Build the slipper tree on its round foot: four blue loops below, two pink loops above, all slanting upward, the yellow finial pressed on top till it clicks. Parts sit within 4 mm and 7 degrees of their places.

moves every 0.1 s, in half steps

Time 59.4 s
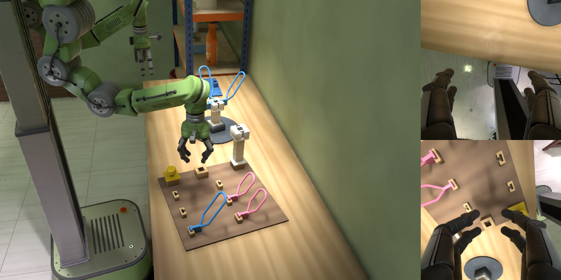C535 R490693497500600498401500513037t518473646i518526647m482526646r482473646e417646517 L431669633500600500533500405126t518574647i518426647m482426647r482574647e362634612

R474536375498574502500
R476536375498574502500
R480536375498572500500
R484538374498572500500
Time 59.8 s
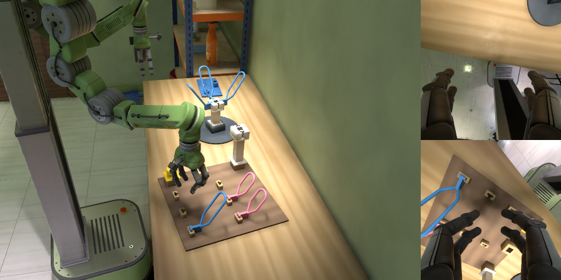C535 R486701471498600499421499562037t518473646i518526647m482526646r482473646e420649510 L431669633500600500533500405126t518574647i518426647m482426647r482574647e362634612

R488540378498572500500
R493540386498568500500
R499540406496558500500
R506540430496544500500
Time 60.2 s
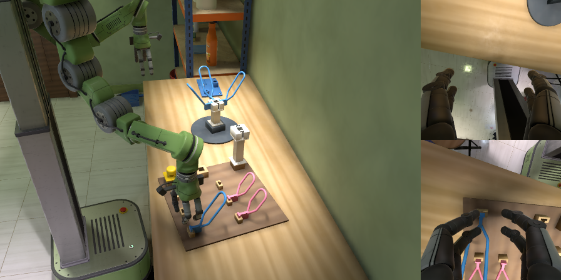C535 R485710449496600500457498590037t518473646i518526647m482526646r482473646e427650499 L431669632500600500533500405126t518574647i518426647m482426647r482574647e362634612

R511534460498526500500
R512526484498514498500
R506514498
hold
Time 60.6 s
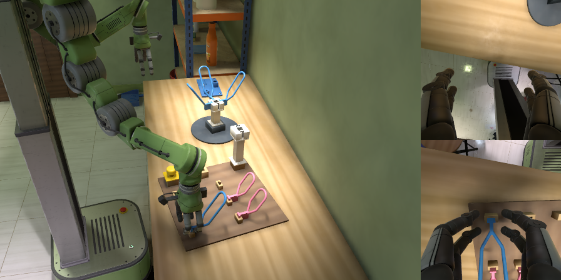C535 R486715445496600500466499594037t518473646i518526647m482526646r482473646e430650496 L431669632500600500533500405126t518574647i518426647m482426647r482574647e362634612

hold
R500496500
R500498500
R504502504
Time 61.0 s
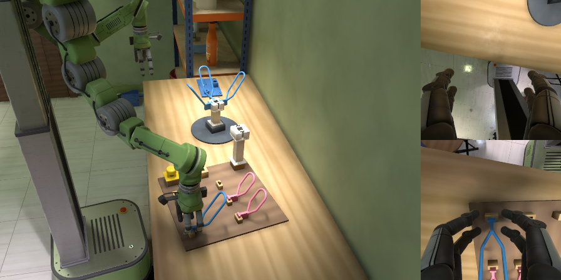C535 R487715445497600499466500594037t518473646i518526647m482526646r482473646e430650496 L431669632500600500533500405126t518574647i518426647m482426647r482574647e362634612

R510506508498498502500
R518510509
R522514509498500500500
R526516511
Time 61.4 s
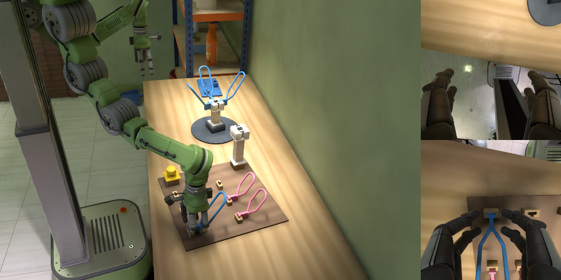C535 R491718447496600498465500594037t518473646i518526647m482526646r482473646e432649495 L431669632500600500533500405126t518574647i518426647m482426647r482574647e362634612

R526516511t500502500i500497500m500498500r500502500
R524514511t500504500i500496500m500496500r500504500
R520512511t500507500i500495500m500493500r500507500
R514508508t500504500i500495500m500496500r500504500
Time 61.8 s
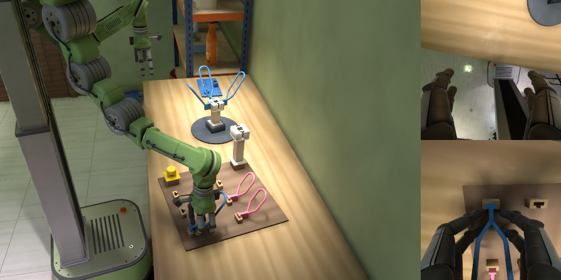C535 R496721449496600498465500594028t518479646i518522647m482522646r482478646e436648495 L431669632500600500533500405126t518574647i518426647m482426647r482574647e362634612

R508508504t500504500i500495500m500496500r500504500
R502504502t500504500i500495500m500496500r500504500
Rt500504500i500496500m500496500r500504500
Rt500502499i500496498m500497499r500503499
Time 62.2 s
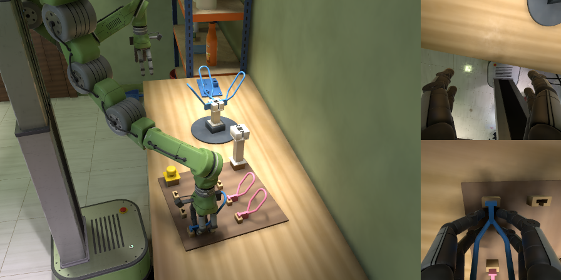C535 R497722449496600498465500594018t518483646i518517647m482518646r482482646e437648495 L431669632500600500533500405126t518574647i518426647m482426647r482574647e362634612

Rt500508497i500486495m500487496r500513496
Rt500504500i500495500m500496500r500504500
Rt500502502i500499502
Rt500500502i500505502m500500502r500500502
Rt500503501m500498501r500502501
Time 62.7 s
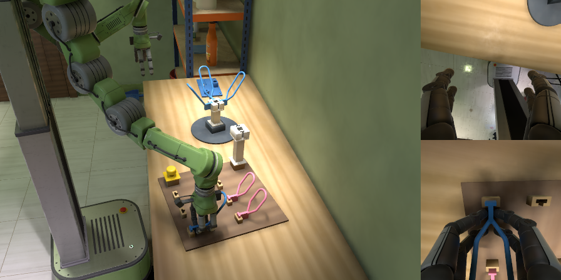C535 R497722449496600498465500594010t518487647i518513647m482512646r482487646e437648495 L431669633500600500533500405126t518574647i518426647m482426647r482574647e362634612

Rt500505500m500496501r500504501
Rt500505500m500496500r500504500
Rt500505500m500495500r500505500
Rt500502499i500498499m500496499r500504499
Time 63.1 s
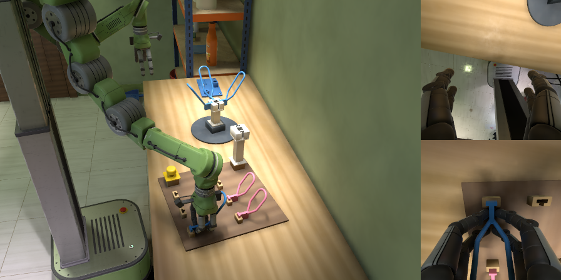C535 R497722449496600498465500594008t518491647i518516647m482508647r482492647e437648495 L431669632500600500533500405126t518574647i518426647m482426647r482574647e362634612

Rt500513493i500482492m500483491r500517491
Rt500523486i500468482m500470480r500530480
Rt500529481i500463476m500463472r500536472
Rt500528482m500464474r500535474
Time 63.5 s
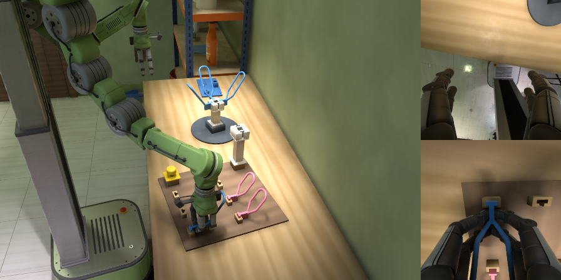C535 R497722449496600498465500594001t518494646i518511645m482505645r482496644e437648495 L431669632500600500533500405126t518574647i518426647m482426647r482574647e362634612

R498492502
R498484502m500465475
R498476502
R498470502t500525484i500468480m500468478r500532478
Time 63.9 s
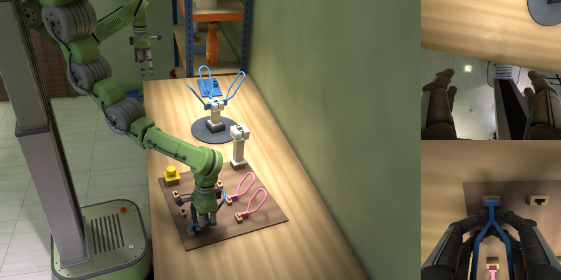C535 R497720449496600498465501594001t518494646i518511645m482505645r482496644e437648495 L431669632500600500533500405126t518574647i518426647m482426647r482574647e362634612

R498468502t500527482i500464477m500465475r500535475
R496470502t500522487i500471484m500471482r500528482
R498476500t500516492i500479490m500478488r500520489
R498484500t500513494i500484493m500483492r500516492
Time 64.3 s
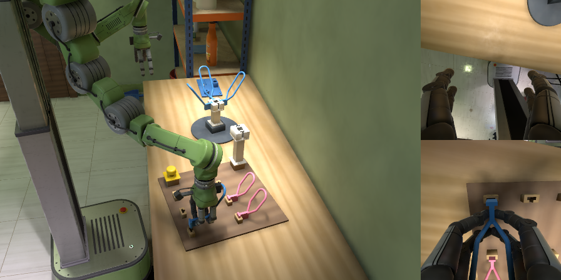C535 R497714449496600498465501594002t519494646i518511645m482505645r482495645e436647495 L431669633500600500533500405126t518574647i518426647m482426647r482574647e362634612

Rr500516492
Rm500483491
hold
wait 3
R496496502
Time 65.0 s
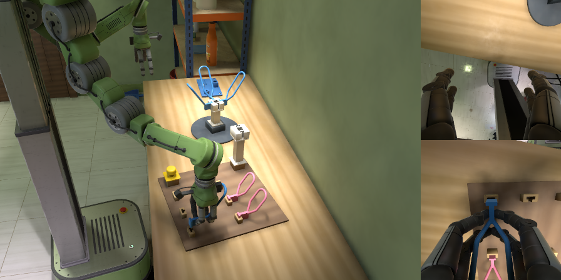C535 R497713449496600498465500594002t519493646i518511645m482506645r482495645e437647495 L431669632500600500533500405126t518574647i518426647m482426647r482574647e362634612

R496496504
hold
hold
hold
R498492512500504500500
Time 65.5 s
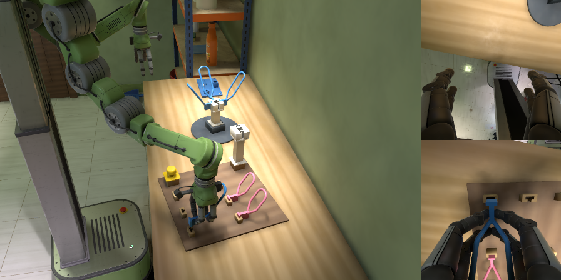C535 R497713450496600498465500594002t519493646i518511645m482506645r482495645e436647495 L431669632500600500533500405126t518574647i518426647m482426647r482574647e362634612

R499486528500508500500
R502478552500516500500
R504472574500524500500
R507468596500530500500t500515492i500482491m500481489r500518490
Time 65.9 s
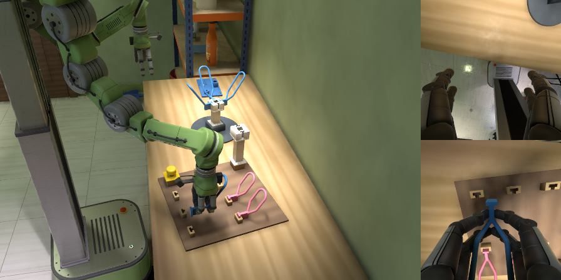C535 R498709459496600498476501597002t519493646i518511645m482506645r482495645e434649500 L431669632500600500533500405126t518574647i518426647m482426647r482574647e362634612

R507466606500532500500t500518490i500478489m500477486r500522487
R507468610500534500500t500521488i500474486m500473483r500526484
R507468610500534500500t500523486i500470483m500470480r500529481
R509468610500534500500t500525484i500467480m500467477r500532477
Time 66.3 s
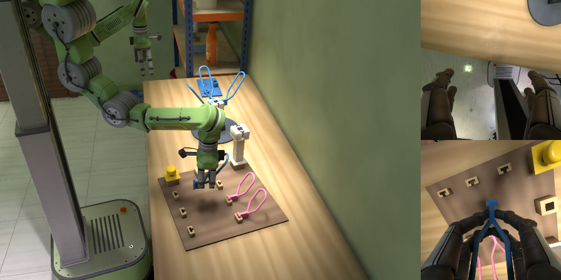C535 R500703482496600498499502600002t519494646i518511645m482505645r482495645e431651509 L431669633500600500533500405126t518574647i518426647m482426647r482574647e362634612

R509468610500536500500t500527482i500464477m500464474r500535474
R511468612502536500500
R511468612502536500500
R511468610502536500500
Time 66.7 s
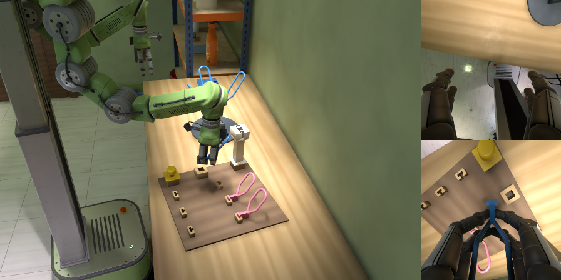C535 R502697505496600499525502597001t519494646i518511645m482505645r482496645e430650516 L431669633500600500533500405126t518574647i518426647m482426647r482574647e362634612

R513470610500536500500
R513470610500534502500
R513470610500534502500e527482533
R515470610502534500500
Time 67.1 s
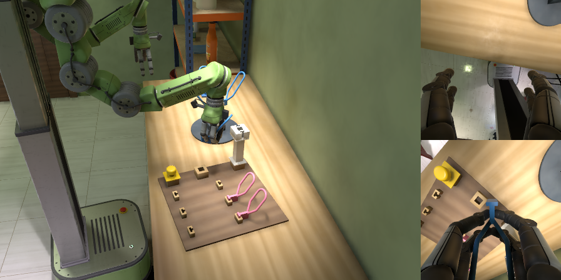C535 R506691527495600499548503588001t519494646i518511645m482505645r482496645e434648523 L431669633500600500533500405126t518574647i518426647m482426647r482574647e361634612

R517472610502536500500
R515474610502536500500
R517474610500534500500t500526483m500464473
R517476610500534500500
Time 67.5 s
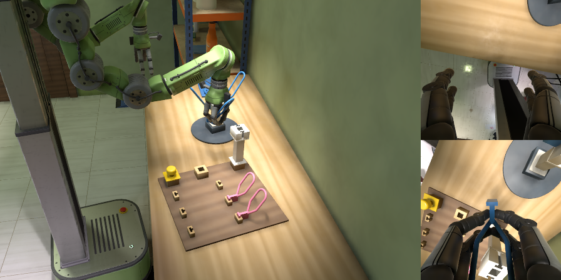C535 R509685550495600500569504573001t519494646i518511645m482505645r482496645e441645532 L431669633500600500533500405126t518574647i518426647m482426647r482574647e361634612

R519478609500534500500
R519482607502534498500
R519484603502532498500
R517492588502528500500
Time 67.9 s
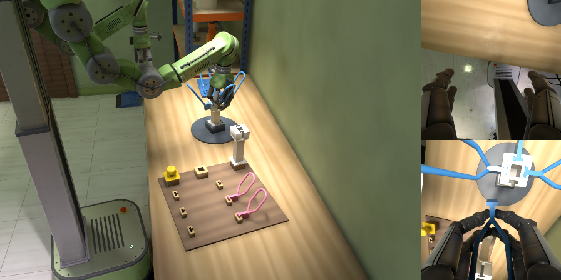C535 R514682573495600500584504554001t519494646i518511645m482505645r482496645e450641543 L431669633500600500533500405126t518574647i518426647m482426647r482574647e361634612

R514498568502522500500
R507508538502512498500
R502512514502504498500
R498514500
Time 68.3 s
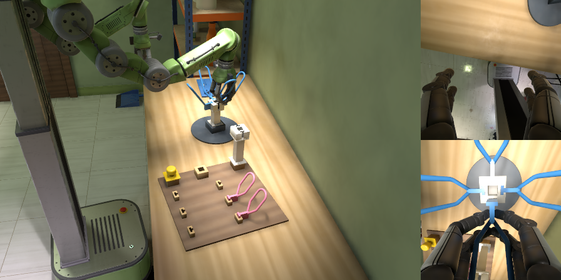C535 R516684583494600501589505544001t519494646i518511645m482505645r482496645e453639548 L431669633500600500533500405126t518574647i518426647m482426647r482574647e361634612

R498512498t500521488i500470483m500469479r500529481
Rt500515492i500479490m500477486r500521488
Rt500511495i500484493m500482490r500516492
Rm500483492
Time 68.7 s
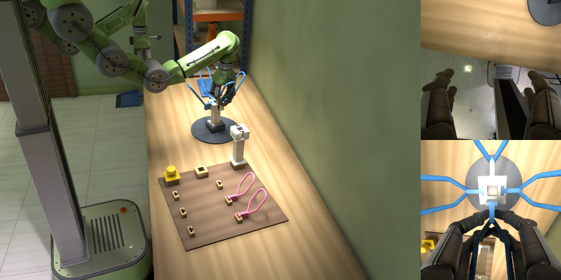C535 R516685583495600502589504545002t519493646i518512645m482505645r482495645e452640548 L430669633500600500533500405126t518574647i518426647m482426647r482574647e361634612

hold
hold
hold
R498498496
R500500496
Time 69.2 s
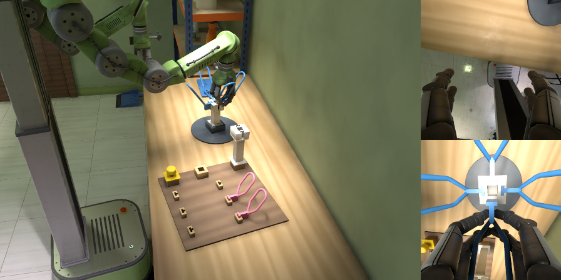C535 R516685583495600502589504545002t519493646i518511645m482505646r482495645e452640548 L430669633500600500533500405126t518574647i518426647m482426647r482574647e361634612

R500500496
hold
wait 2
R498498500498500500500
R498500500496498500500
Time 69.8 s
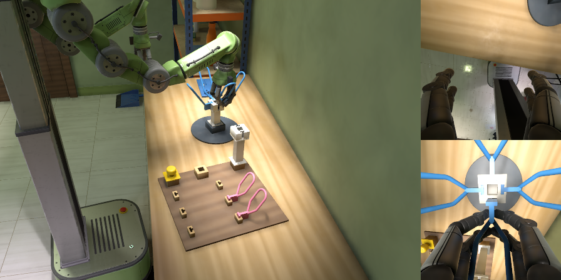C535 R516686583495600501589504545002t519493646i518511645m482505646r482495645e453640548 L430669633500600500533500405126t518574647i518426647m482426647r482574647e361634612

R498506500
R498512500
R498514498
R498512498
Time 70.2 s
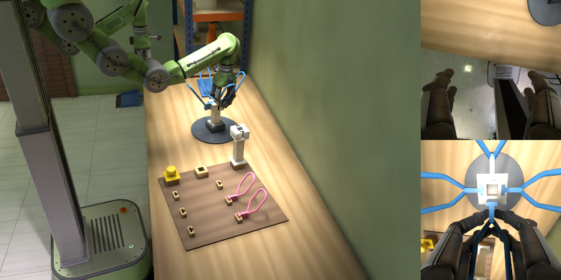C535 R516688583494600500589505545002t519493646i518511645m482505646r482495645e453640548 L431669633500600500533500405126t518574647i518426647m482426647r482574647e361634612

R498516498
R498520500
R498520500
R498516498
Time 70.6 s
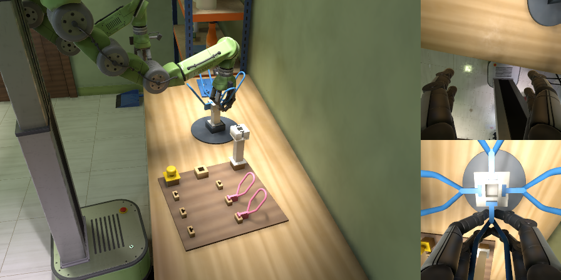C535 R516692583494600500589505545002t519493646i518511645m482505646r482495645e452641548 L430669633500600500533500405126t518574647i518426647m482426647r482574647e361634612

R498512498
R498508498
R498504498
hold
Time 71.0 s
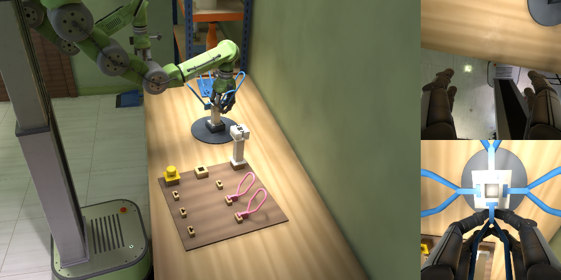C535 R516694583494600500589505545002t519493646i518511645m482505646r482495645e452642548 L431669633500600500533500405126t518574647i518426647m482426647r482574647e361634612

hold
Rt500510495i501488495m500487493r500513493
Rt500503499i500496499m500495498r500504498
R498492498t500499500i500501500m500501500r500499500
R498486498t500499500i500501500m500501500r500499500
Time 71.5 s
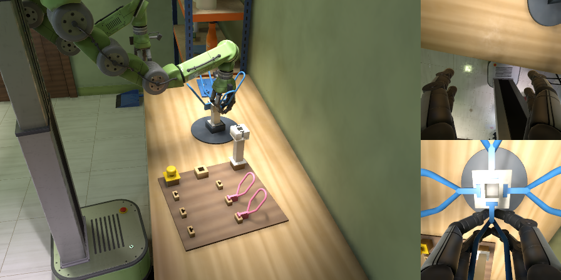C535 R516694583494600500589505545005t519492647i518513646m482506646r482493646e452642547 L430669633500600500533500405126t518574647i518426647m482426647r482574647e361634612

R498478500t500498500i500501500m500502500r500499500
R498470500t500498500i500502500m500502500r500498500
R498460500t500493500i500506500m500507500r500494500
R498450498t500488499i500512500m500513500r500487500
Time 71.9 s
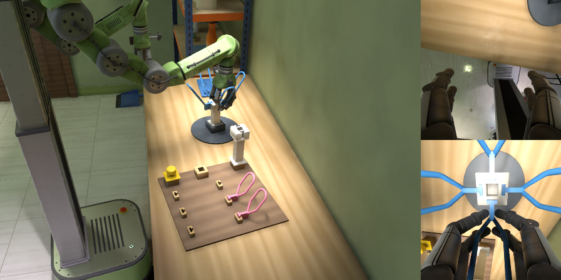C535 R516688583495600500589505545011t519488647i518515646m482510646r482491646e452640548 L431669633500600500533500405126t518574647i518426647m482426647r482574647e361634612

R498438498t500485500i500517501m500517501r500483501
R498430498t500483500i500519501m500519501r500480501
R500420490500492500500t500483500i500520500m500522499r500478500
R501408480500482500500t500499500i500502500m500506499r500495500
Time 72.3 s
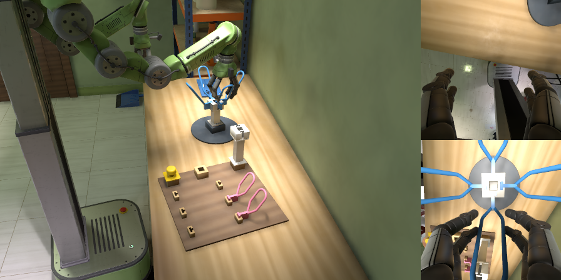C535 R517675582495600500588504547052t519468647i518536647m482533647r482467647e454636548 L431669633500600500533500405126t518574647i518426647m482426647r482574647e361634612

R505408454500464498500t500499500i500502500m500504499r500496500
R508418428498446498500t500496500i500505500m500503500r500496500
R515438412498434498500t500488500i500511500m500508500r500491500
R521460405500428500500i500508500
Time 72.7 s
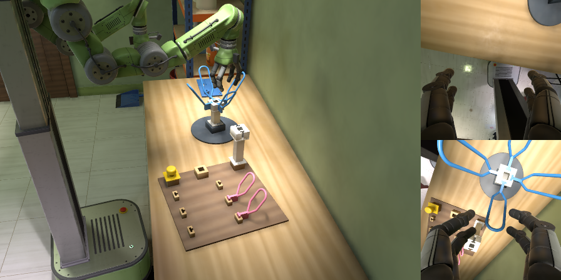C535 R519658569498600499567503574064t519463647i518542647m482539646r482461647e453621542 L430669633500600500533500405126t518574647i518426647m482426647r482574647e361634612

R525482403500426500500i500503500
R527496405500426500500i500499500
R527512405500426498500i500497500
R525524407502426498500
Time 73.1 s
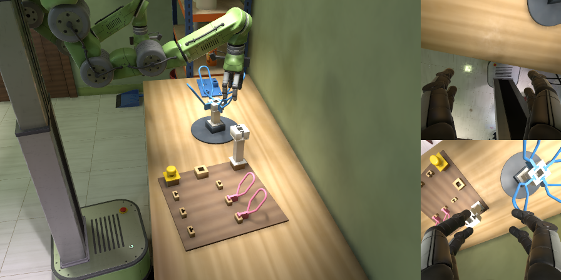C535 R525657549499600499520502598071t519457647i518545647m482543646r482457647e454618533 L431669633500600500533500405126t518574647i518426647m482426647r482574647e361634612

R525542411502430498500
R524556417502436498500
R518566435500450498500
R513566458500464498500
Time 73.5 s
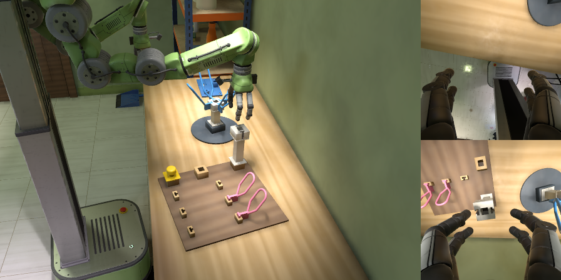C535 R530668533500600500475500597070t519457647i518543647m482543646r482457647e455622526 L430669633500600500533500405126t518574647i518426647m482426647r482574647e361634612

R505552478500480498500
R502534492500492498500
R498516500
hold
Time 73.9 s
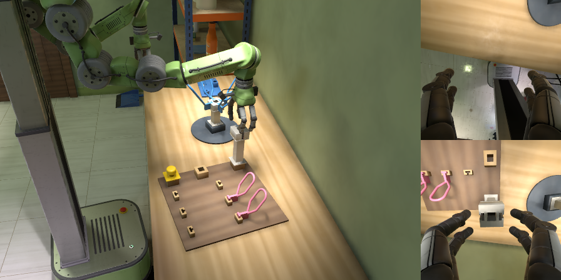C535 R531676530500600500465500594070t519457647i518543647m482543646r482457647e455626524 L431669633500600500533500405126t518574647i518426647m482426647r482574647e361634612

hold
hold
R498500500
hold
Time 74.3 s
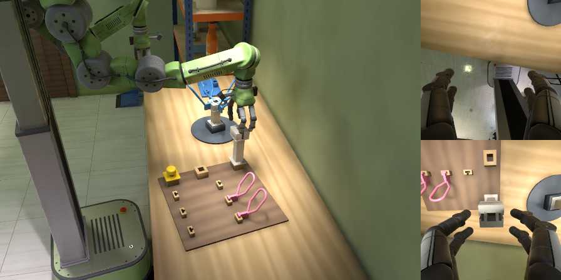C535 R531676530500600500466500594070t519457647i518543647m482543646r482457647e455626524 L431669633500600500533500405126t518574647i518426647m482426647r482574647e361634612

R498502500
R498506500
R496514500
R496522500
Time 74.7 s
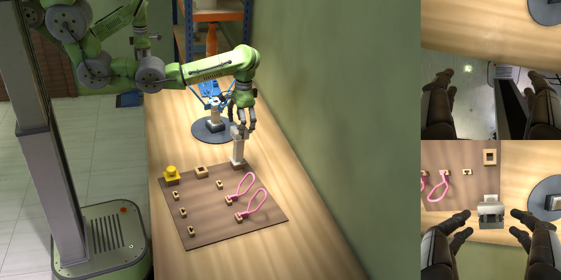C535 R531679530500600500466500594070t519457647i518543647m482543646r482457647e454627524 L431669633500600500533500405126t518574647i518426647m482426647r482574647e361634612

R496528500t500501500i500498500m500498500r500502500
R498528500t500506499i500491499m500490499r500509499
R498526500t500502500i500498500m500498500r500502500
R498518500498500500500t500502500i500497500m500497500r500503500
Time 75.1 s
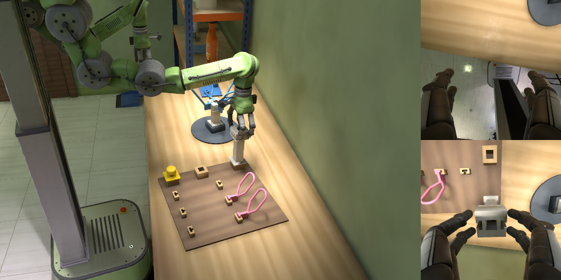C535 R531685530500600500466500594062t519460646i518538646m482538646r482462646e454630524 L431669633500600500533500405126t518574647i518426647m482426647r482574647e361634612

R498510500t500512499i500484498m500485498r500516498
R498502502500500500500t500502500i500498500m500499500r500502500
Rt500505499i500493499m500493499r500507499
Rt500497500i500505500m500504501r500496500
Rt500511498i500484497m500484497r500516497
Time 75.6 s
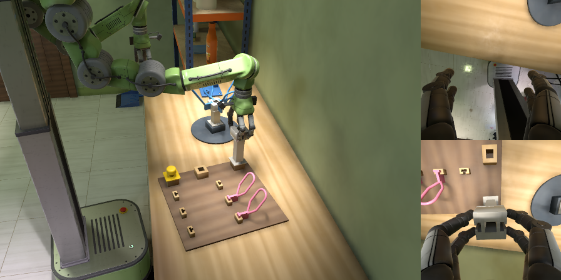C535 R531686530500600500466500594052t519465646i518534646m482534646r482466646e454631525 L431669633500600500533500405126t518574647i518426647m482426647r482574647e361634612

Rt500523494i500468490m500468490r500533490
Rt500532489i500456481m500456481r500544481
hold
R498496500
R496492500m500458482
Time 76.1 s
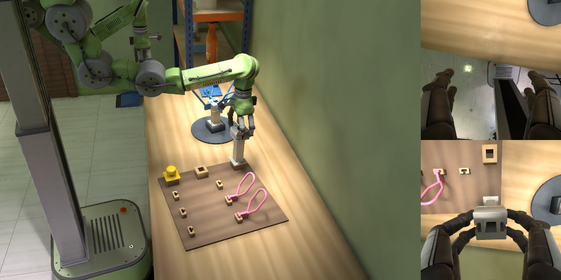C535 R531686530500600500466500594047t519468646i518531646m482532646r482468646e454631525 L431669633500600500533500405126t518574647i518426647m482426647r482574647e361634612

R496482500
R498474500
R498468500
R498466500
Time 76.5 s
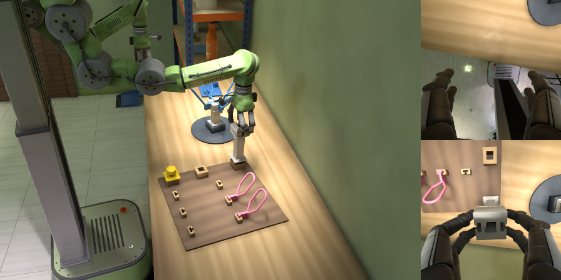C535 R531681530500600500466500594047t519468646i518531646m482532646r482468646e454629525 L431669633500600500533500405126t518574647i518426647m482426647r482574647e361634612

R498468500
R498472500
R498480500
R498488500
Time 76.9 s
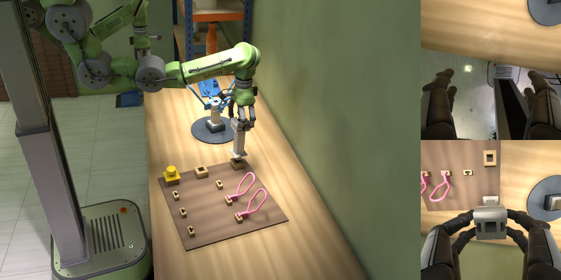C535 R531676530500600500466500594047t519468646i518531646m482532646r482468646e455626525 L431669633500600500533500405126t518574647i518426647m482426647r482574647e361634612

R498492500
hold
hold
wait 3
R496498502
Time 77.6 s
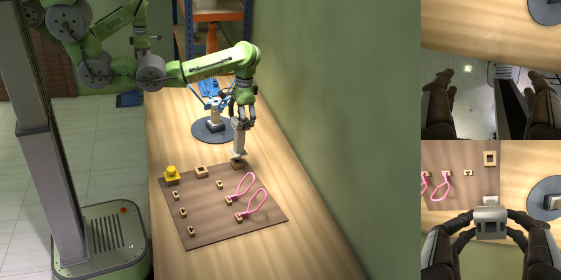C535 R531675530500600500466500594047t519468646i518531646m482532646r482468646e455626525 L431669633500600500533500405126t518574647i518426647m482426647r482574647e361634612

hold
hold
hold
R500488508
R507476522500498500500
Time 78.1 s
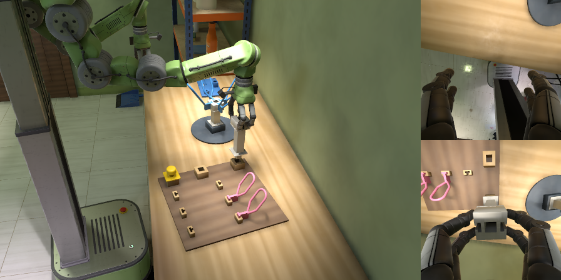C535 R531674531500600500466500594047t519468646i518531646m482532646r482468646e455626525 L431669633500600500533500405126t518574647i518426647m482426647r482574647e361634612

R515460544
R520448561500496500500
R524438577
R525434585500496500500
